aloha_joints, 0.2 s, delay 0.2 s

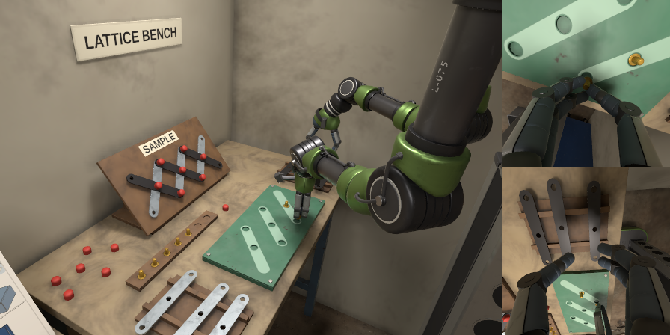R joints 34 -17 111 25 -62 139, 372 -370 119, -1 0 -100, -100 -2 1, 34, tips 0 -26 145, 12 25 146, -12 25 146. L joints -46 -4 85 23 -47 143, 339 -94 36, -1 0 -100, 31 -95 0, 0, tips 0 9 145, 12 -10 147, -12 -2 144. Torso joints 816. Base. Camera 119 702 613, 39 -79 -47, -88 -46 5
[-0.802, -0.070, 1.488, 0.408, -0.820, 2.498, 0.00, 0.000, 0.009, 0.145, 0.012, -0.010, 0.147, -0.012, -0.002, 0.144, 0.596, -0.303, 1.943, 0.430, -1.088, 2.429, 0.27, 0.000, -0.026, 0.145, 0.012, 0.025, 0.146, -0.012, 0.025, 0.146, 0.816, 0.000, 0.000, 0.000]

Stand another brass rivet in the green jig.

[-0.795, -0.065, 1.457, 0.423, -0.799, 2.476, 0.00, 0.000, 0.002, 0.142, 0.012, 0.003, 0.142, -0.012, -0.001, 0.143, 0.596, -0.304, 1.943, 0.430, -1.089, 2.429, 0.27, 0.000, -0.026, 0.145, 0.012, 0.025, 0.146, -0.012, 0.025, 0.146, 0.816, 0.000, 0.000, 0.000]
